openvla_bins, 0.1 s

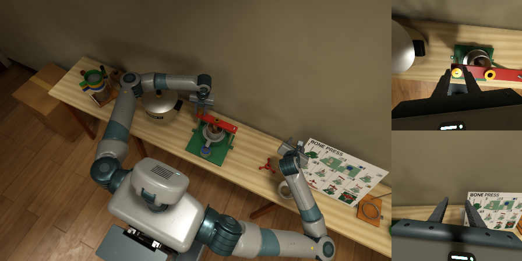R 503 63 1190, 46 -32 83, 81 54 -24, 53. L 27 -103 1352, -5 46 89, 98 21 -5, 39. Base. Camera 1411, 5 -45 -89

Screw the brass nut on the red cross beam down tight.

128 128 128 128 128 128 106 128 128 128 131 109 91 78 128 128 128
